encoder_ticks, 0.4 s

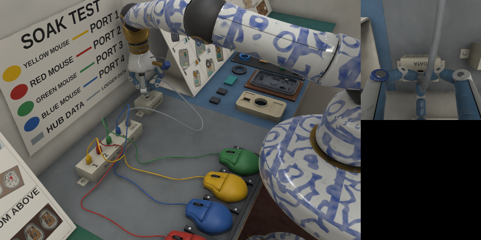R joints -11 76 -49 53 -132 -73 93, 652 -91 57, -9 -2 -100, 51 86 -6, 10, tips 0 -15 132, 13 8 133, -7 4 128. Torso joints 586. Base. Camera 131 616 675, 37 -66 -65, -87 -49 0
1920,2910,1494,2656,546,1221,3101,10,0,-15,132,13,8,133,-7,4,128,586,0,0,2048

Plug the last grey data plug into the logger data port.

1928,2913,1501,2653,554,1223,3094,0,0,-9,129,6,2,127,-3,2,125,586,0,0,2048
